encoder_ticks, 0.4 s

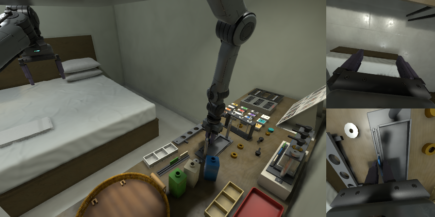R joints -2 58 -71 53 -14 5 -13, 97 -589 834, 0 0 -100, -100 -4 0, 18. L joints 26 -10 -31 86 13 -114 20, 505 -1 1217, 0 0 -100, 0 100 0, 94. Torso joints 753. Base. Camera -247 21 1423, 67 -54 -51, -64 -77 -1
2023,2712,1236,2648,1894,2099,1896,18,2346,1935,1701,3026,2195,752,2273,94,753,0,0,2048

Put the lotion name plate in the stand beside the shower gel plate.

1985,2806,1258,2854,1897,1995,1954,24,2345,1936,1701,3027,2195,751,2272,94,753,0,0,2048
